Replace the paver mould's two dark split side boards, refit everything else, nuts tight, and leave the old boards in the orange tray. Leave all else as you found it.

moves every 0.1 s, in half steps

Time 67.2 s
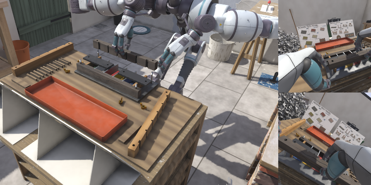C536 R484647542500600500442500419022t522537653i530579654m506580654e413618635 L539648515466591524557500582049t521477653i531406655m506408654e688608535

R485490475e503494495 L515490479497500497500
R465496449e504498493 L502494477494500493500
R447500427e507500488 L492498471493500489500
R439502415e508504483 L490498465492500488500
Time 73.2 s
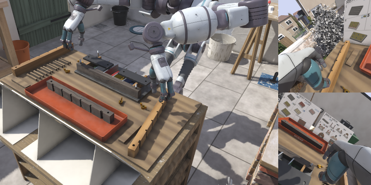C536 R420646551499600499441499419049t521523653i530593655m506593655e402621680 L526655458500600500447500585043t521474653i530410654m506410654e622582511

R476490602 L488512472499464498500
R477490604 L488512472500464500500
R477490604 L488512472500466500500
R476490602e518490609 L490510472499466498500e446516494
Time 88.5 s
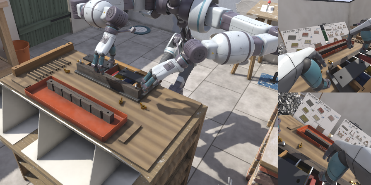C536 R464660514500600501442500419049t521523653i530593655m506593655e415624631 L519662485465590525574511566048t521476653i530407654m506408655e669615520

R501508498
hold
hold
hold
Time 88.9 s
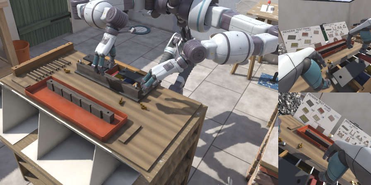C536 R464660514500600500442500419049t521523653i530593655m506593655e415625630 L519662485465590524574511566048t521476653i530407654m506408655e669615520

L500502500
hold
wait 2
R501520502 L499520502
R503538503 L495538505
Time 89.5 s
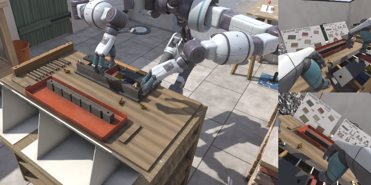C536 R464661514500600500442500419049t521523653i530593655m506593655e415626631 L519663485465590524574511566048t521476653i530407654m506408655e668615520

R501548504 L495546505500502500500
R500542500t500502501i500498500m500498500 L497538503
R500524500t500506501i500495500m500494500 L497524503
R502508499t500509500i500491500m500491500 L493508504
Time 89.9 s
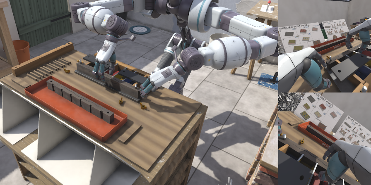C536 R464670515500600500442500419045t522525654i530591655m506590655e415631632 L518672486465590525575511566048t521476653i530407654m506408655e668617519

Rt500511500i500489500m500490500 L493500506
Rt500510500i500489500m500495500 L493500506
Rt500504500i500495500m500495500
Rt500499500i500499500m500499500
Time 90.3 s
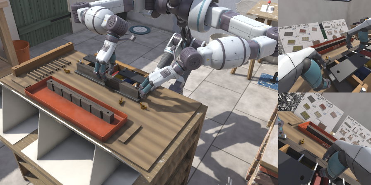C536 R464670514500600500442500419026t521535654i530581655m506581655e415631631 L517672487465590524575511566048t521476653i529408654m506408655e667616519

Rt501509497i499493498m500496499 L498500501
Rt502521493i499485495m500493497
Rt503529490i499480493m500490496
hold
Rt503528490i500480493m500490496
Li501499501
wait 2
R500492500 L499492502i501498500
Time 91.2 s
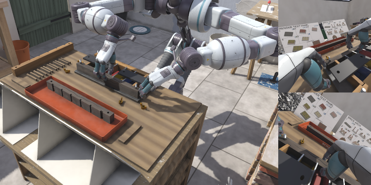C536 R464670515500600500442500419022t521537653i530579654m505580654e415631632 L517671487465590524575511566048t521477653i530409655m506408655e667616519

R500482500e499484498 L499484502
R500468500e499478498 L499470502
R501460502e501476496 L499462502e499496502
R501452502 L499454502i501498500e500496500
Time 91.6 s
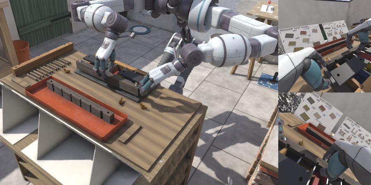C536 R464665514500600500442500419022t521537653i530579654m505580654e415627631 L517666487465591524574511566048t521477653i530408655m506408655e667615519

R500450500 L499456502500500500500
R500446500 L499454502i501498500
R500446500 L499454502
R502452501e503472495 L501458502i500498501
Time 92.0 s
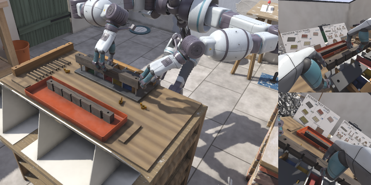C536 R464655514500600500442500419022t521537653i530579654m505580654e415623630 L517657487465590524574511566048t521477653i530408654m506408655e667613519

R502460501e501476498 L502462499i500498501
R500468500e501482498 L507468494
R500476500e501488498 L516474489
R500482500e500492500 L524480483i500501500
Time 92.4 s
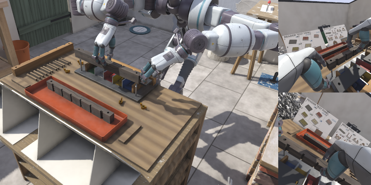C536 R464648515500600500442500419022t522537653i530579654m505580654e415619630 L519650486465591524574511566049t521477653i530406655m506408655e668611520

R497484497e501492498 L529484484i500501499
R483490478e506494490 L535490492499498496500
R469496455e510496483 L540490501495494491500
R455500436e515498473 L550488509492492488500
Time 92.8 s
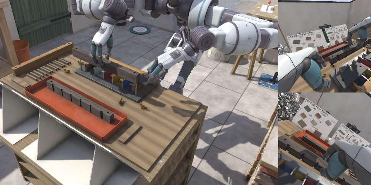C536 R461646510500600500442500419022t521537653i530579654m505580654e417618627 L526647484467592522573510567048t521477653i530407654m506408655e673611523

R448502423e520500466 L561488512491490484500
R444506416e523502463 L570486514491488482500
R444512416e527502455 L571486516491488482500
R442518416e529504455 L571486516491488482500
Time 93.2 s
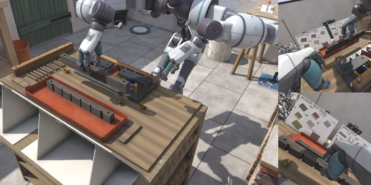C536 R449648493501600501442501418022t522537653i530579654m505580654e422618619 L540645486477596513568506573049t521477653i530407654m506408655e681611529

R442522418e531508454 L570488514493488481500
R444520418e536508451 L570486514492490479500
R444522418e540504450 L570486514490490480500
R444520418e547500444 L568486514491490482500
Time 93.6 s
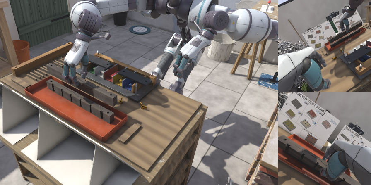C536 R437653475501600501442501418022t521537653i530579654m505580654e430619608 L556642489489599505563503578049t521477653i530407654m506408655e688612535

R447520421e551502444 L564486514493490483500
R457516433e549502451 L551488511494492485500
R465514449e542500457 L537492506497494488500
R480506472 L520496505
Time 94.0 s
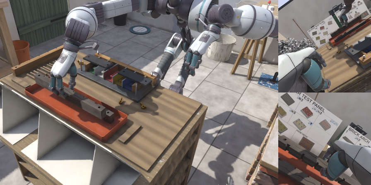C536 R427657461501600501442502418022t521537653i530579654m505580654e441619597 L568640491499600500558501582049t521477653i530407654m506408655e693613539

hold
L501500502499500498500
hold
hold
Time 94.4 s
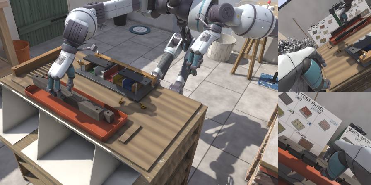C536 R426657460500600500442500419022t521537653i530579654m505580654e441619596 L568640491500600500557500582049t521477653i530407654m506408655e693613539

R502524499
R502548499
R500562500 L498500501
R498554501t502527491
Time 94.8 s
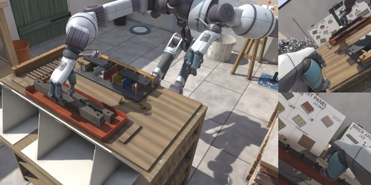C536 R427666460500600500442500418022t521537653i530579654m505580654e441624596 L568640491500600500557500582049t521477653i530407654m506408655e693613539

R498540501
R500524500
R502508499
hold
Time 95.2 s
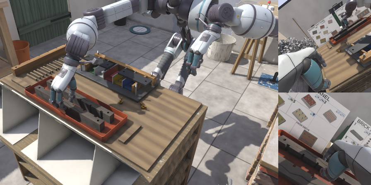C536 R426673460500600500442500418022t521537653i530579654m505580654e441628597 L568640491500600500557500582049t521477653i530407654m506408655e693613539

hold
R501498502
R501500502t501521493i499485495m501493497
Rt500507498i500495498m500497499
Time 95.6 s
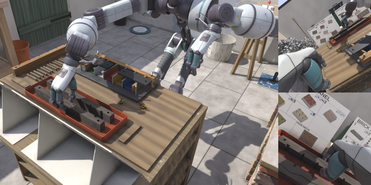C536 R426673460500600500442500419022t521537653i530579654m506580654e441628597 L568640491500600500557500582049t521477653i530407654m506408655e693613539

Rt500499500i500501500m500501500
hold
Ri500501500m500501500
Rt500500499i500501500m500501500
Rt500498500i500503500m500503500
Rt500495500i500506500m500506500
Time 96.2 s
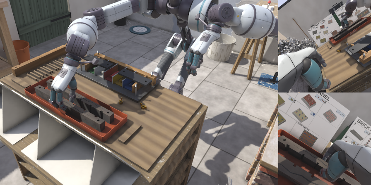C536 R426673460500600500442500419028t521534653i530582655m505582654e441628597 L568640491500600500557500582049t521477653i530407654m506408655e693613539

Rt500494500i500505500m500504500
Rt500496500
Rt500499500
hold
hold
